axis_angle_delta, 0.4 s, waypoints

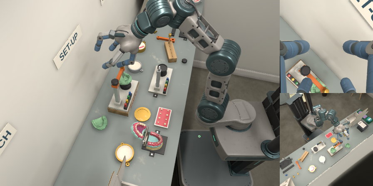R 662 -61 385, 67 -2 -74, -13 -99 -8, 84, tips 0 -52 157, 51 0 157, 0 51 157, -52 0 158. Base. Camera 539 509 947, 1 -58 -82, -100 -1 0

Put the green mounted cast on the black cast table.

position: 4.3 5.7 -6.0; rotation: -0.54 0.39 0.75 24.7; index: 0.0 0.0 0.0; middle: 0.0 0.0 0.0; ring: 0.0 0.0 0.0
base: 0.0 0.0 0.0
